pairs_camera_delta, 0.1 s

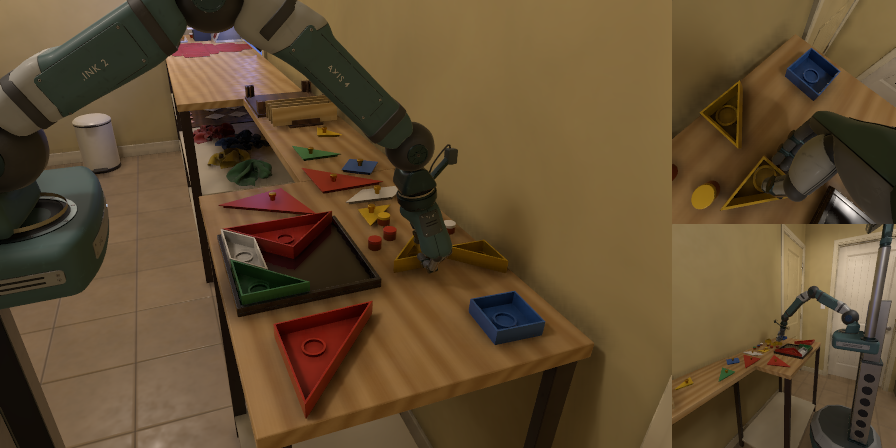R 166 55 925, -2 40 91, 37 85 -37, 17, tips 15 15 124, 20 47 121, 5 48 120. Base. Camera 532, -1 -88 -48

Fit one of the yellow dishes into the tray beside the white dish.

position x=-1 y=+18 z=+10 rotation rx=+0.0 ry=+0.0 rz=+0.0 grip=+1 thumb thumb_x=+0 thumb_y=+0 thumb_z=+0 index index_x=+0 index_y=+0 index_z=+0 middle middle_x=+0 middle_y=+0 middle_z=+0 | base forward=+0 left=+0 turn_left=+0.0
